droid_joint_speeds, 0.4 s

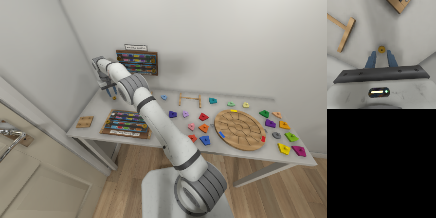R joints -32 61 43 0 76 5, 688 390 870, 1 0 -100, -45 89 0, 31. Torso joints 415. Base. Camera 1 138 1444, 65 -10 -75, -15 -99 0

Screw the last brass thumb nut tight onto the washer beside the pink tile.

[0.00, 0.05, 0.05, 0.00, -0.11, -0.25, 0.72, 0.000, 0.000, 0.000, 0.000]
